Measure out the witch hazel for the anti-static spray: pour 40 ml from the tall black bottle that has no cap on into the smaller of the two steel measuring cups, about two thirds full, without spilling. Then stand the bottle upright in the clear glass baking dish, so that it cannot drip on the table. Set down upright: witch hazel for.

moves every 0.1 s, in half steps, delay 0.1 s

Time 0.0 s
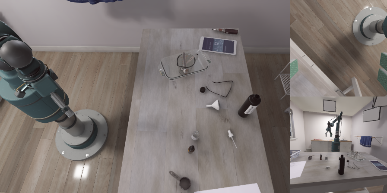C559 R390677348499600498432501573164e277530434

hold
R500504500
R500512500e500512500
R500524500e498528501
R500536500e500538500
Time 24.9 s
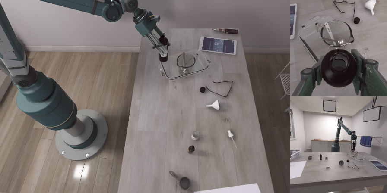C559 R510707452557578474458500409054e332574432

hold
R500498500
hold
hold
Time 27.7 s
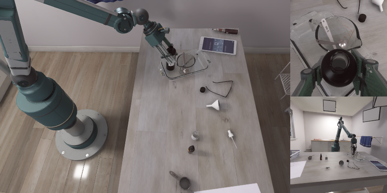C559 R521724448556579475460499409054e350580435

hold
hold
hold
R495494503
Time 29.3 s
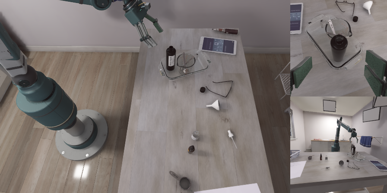C559 R497692459555579475460499408116e317570429

R493492502
hold
hold
R499500502
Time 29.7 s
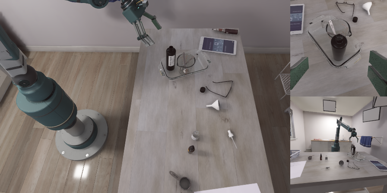C559 R495690459556579475460499408130e314570428

hold
hold
hold
hold
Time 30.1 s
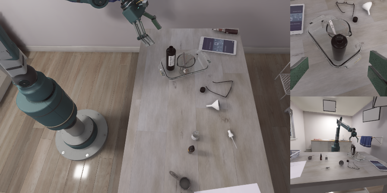C559 R495690460556579475460499408130e314570428

hold
hold
hold
hold
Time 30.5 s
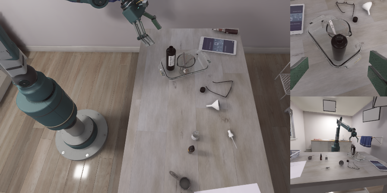C559 R495690460556579475460499408130e314570428

hold
hold
hold
hold
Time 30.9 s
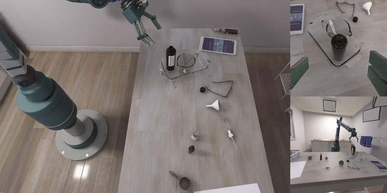C559 R495690460556579475460499408130e314570428

hold
hold
hold
hold
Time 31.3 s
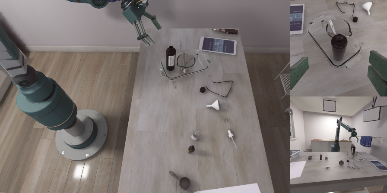C559 R495690460556579475460499408130e314570428

done
